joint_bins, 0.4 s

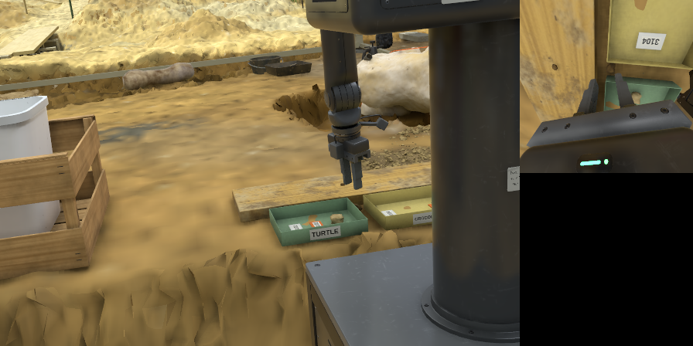R joints -10 94 -7 75 8 6 -105, 605 26 76, 11 -8 -99, -95 -31 -8, 33. Camera -752 417 531, 95 -12 -28, -15 -98 -10

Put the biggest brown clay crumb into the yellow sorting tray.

142 133 136 115 153 153 129 76
